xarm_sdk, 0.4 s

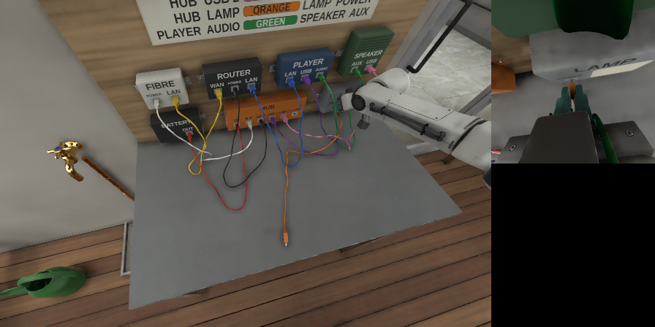R 996 -307 80, 56 0 -83, 1 -100 0, 11. Base. Head -14 57. Camera 510 178 601, 53 -13 -84, -24 -97 0
arm.set_servo_cartesian([995.9, -306.6, 80.3, 179.9, -34.1, 0.5])
arm.set_gripper_position(96)
base.move(0.0, 0.0, 0.0)
head.move(-14.0, 57.0)

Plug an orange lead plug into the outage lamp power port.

arm.set_servo_cartesian([1009.2, -306.0, 81.1, 179.8, -34.3, 0.5])
arm.set_gripper_position(0)
